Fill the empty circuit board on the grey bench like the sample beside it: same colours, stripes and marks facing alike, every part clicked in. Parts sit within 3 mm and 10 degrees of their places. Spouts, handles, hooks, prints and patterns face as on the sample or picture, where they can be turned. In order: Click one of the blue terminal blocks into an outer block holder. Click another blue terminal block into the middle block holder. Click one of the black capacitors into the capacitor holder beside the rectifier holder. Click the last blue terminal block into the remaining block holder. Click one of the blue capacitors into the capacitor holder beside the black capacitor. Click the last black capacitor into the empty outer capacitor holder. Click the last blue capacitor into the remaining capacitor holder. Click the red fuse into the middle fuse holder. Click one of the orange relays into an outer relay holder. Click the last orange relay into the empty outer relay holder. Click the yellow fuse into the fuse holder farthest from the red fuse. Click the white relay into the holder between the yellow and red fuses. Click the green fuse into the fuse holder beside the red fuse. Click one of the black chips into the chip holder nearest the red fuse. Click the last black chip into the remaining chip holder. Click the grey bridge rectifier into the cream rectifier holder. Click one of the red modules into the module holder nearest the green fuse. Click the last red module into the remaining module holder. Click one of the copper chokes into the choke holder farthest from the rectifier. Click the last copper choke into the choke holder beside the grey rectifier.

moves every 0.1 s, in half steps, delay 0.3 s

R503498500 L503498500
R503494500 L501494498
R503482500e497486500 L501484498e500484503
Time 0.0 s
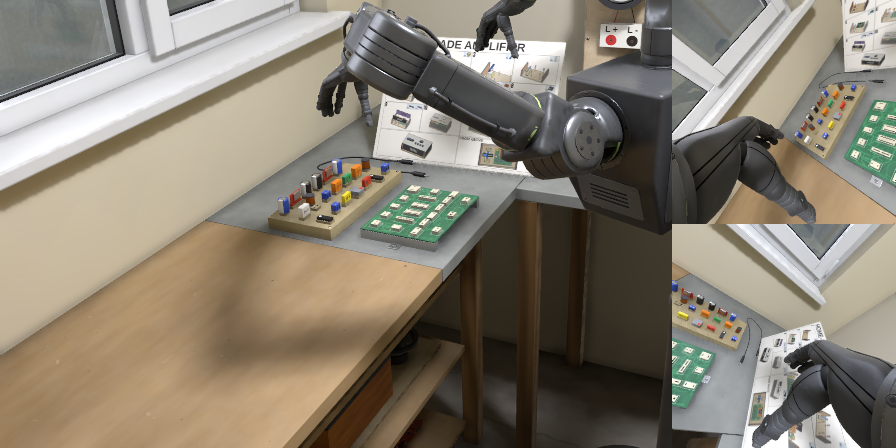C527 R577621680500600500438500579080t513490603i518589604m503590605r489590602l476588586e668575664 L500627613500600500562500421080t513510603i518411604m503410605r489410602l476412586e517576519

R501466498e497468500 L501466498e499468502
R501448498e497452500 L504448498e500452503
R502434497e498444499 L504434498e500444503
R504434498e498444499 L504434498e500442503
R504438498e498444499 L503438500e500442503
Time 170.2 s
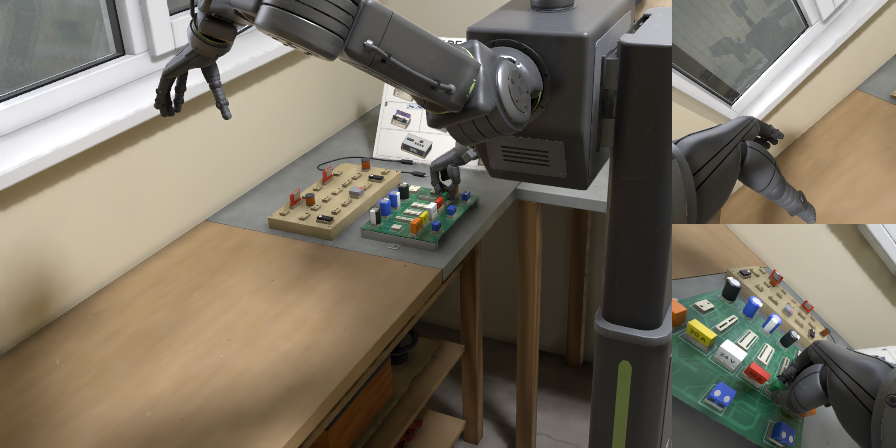C527 R546691656499600500418499557000t512530604i514546604m505536589r492535547l482535543e619602671 L444599549500600500586500450080t513510603i518411604m503410605r489410602l476412586e494547468

hold
Rm500504506
Rt501510497i501493497m500504504
R504504498t500505499i500497499m500502502
R504502498t500499500i500501500m500500499
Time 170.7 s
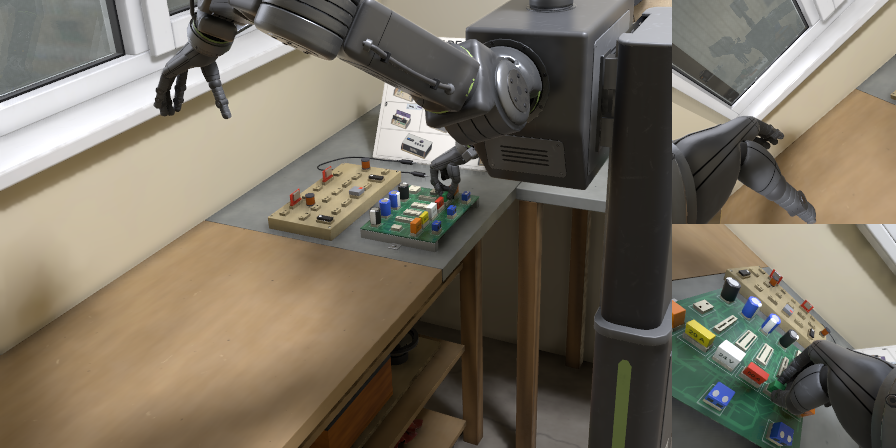C527 R546691657499600500418499557000t512530604i514546604m504536590r492535547l482535543e619601671 L444598549500600500586500450080t513510603i518411604m503410605r489410602l476412586e494547468

Rm500499500
R503500500t500498500i500501500m500499500
R503492500t500498500i500502500m500500501
R504482498t500496500i499505500m500499495r500500501l500500501
R497462505500492500500i499506500m500498485l501498502
R488444511500482500500t501497500i499505501m501498480r500499505l500498504
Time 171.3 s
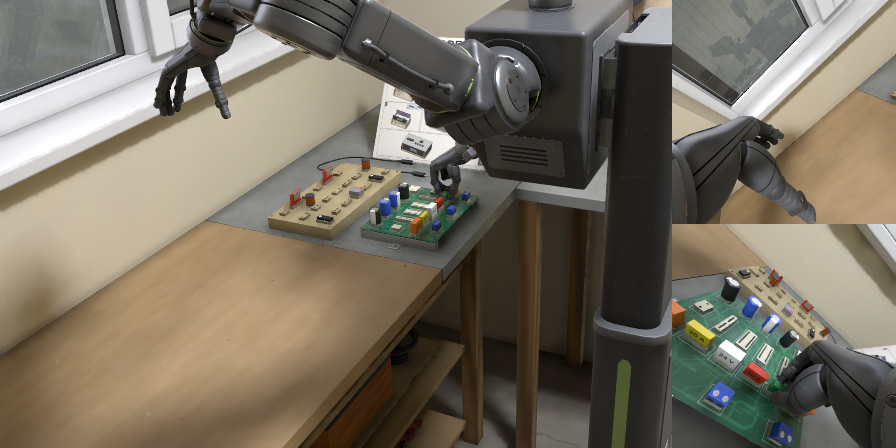C527 R546691657499600499418499557001t512528604i514548605m504536590r492535547l482535543e619601671 L444598549500600500586500450080t513510603i518411604m503410605r489410602l476412586e494547468

R475442522501466498500m501501484r500499504l500499503
R465450532501454498500m501502489l500500502
R464466534501452498500m500501494r500500502l500500501
R469478530502460501500m500500498l500500501
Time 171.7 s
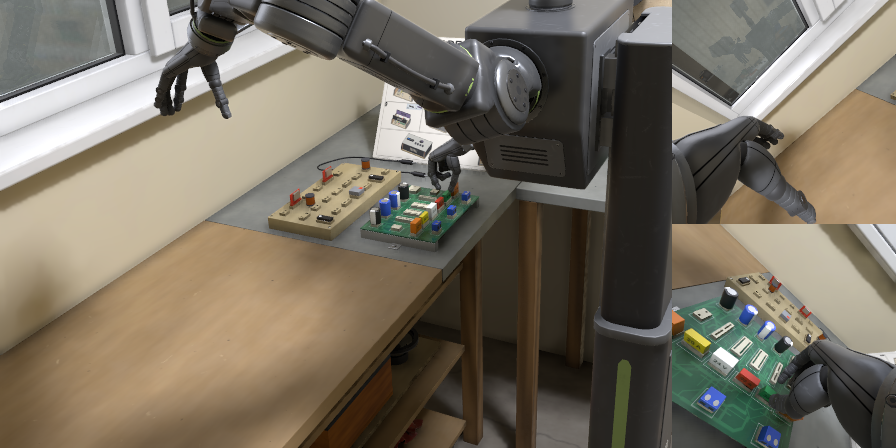C527 R545685658499600499415500552007t512524604i513554605m505534573r492534550l482533546e622599670 L444598549500600500586500450080t513510603i518411604m503410605r489410602l476412586e494547468

R480488518500474503500m500500498r500500502l500500501
Rr500500503l501500503
hold
Rm500500499
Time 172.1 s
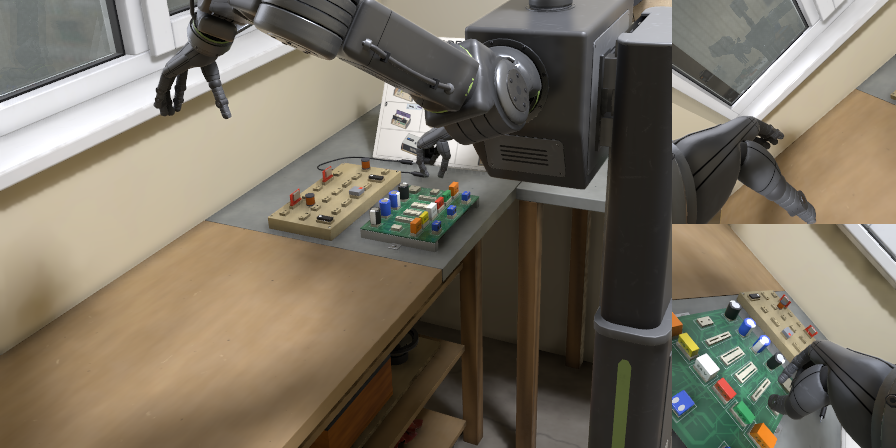C527 R540680663501600500405501531009t513524604i513554606m505536565r492534553l482533547e624596670 L444598549500600500586500450080t513510603i518411604m503410605r489410602l476412586e494547468

Rm500500499
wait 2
Rt500498501i499503501m500500501
Rt500490502i500513502m499502513
Rt500478501i502524501m498512530
Rt500471499i506528499m499538539
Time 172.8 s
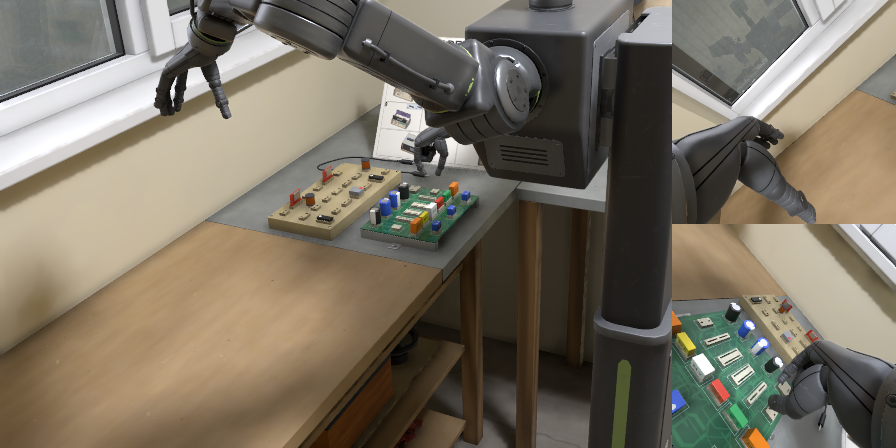C527 R539680663500600500404500527009t513524604i513554606m505536563r492534556l483533550e624596670 L444598549500600500586500450080t513510603i518411604m503410605r489410602l476412586e494547468

Rt500475497i505521497m500549528
Ri505512497m502537511
Rm502522501
hold
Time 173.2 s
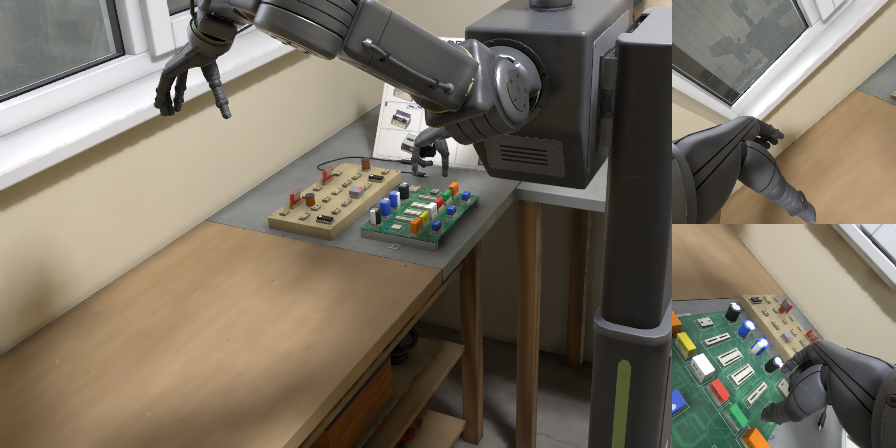C527 R539680663500600500404500527046t513504606i515577607m504548594r492534556l483533550e624596670 L444598549500600500586500450080t513510603i518411604m503410605r489410602l476412586e494547468

R500500500t500501500i501499500m500499500
R497500505501494498500t500506501i500494500m500489500
R489500512503484500500t500511501i500490500m500489500
R474502523503464500500t500515501m500488500
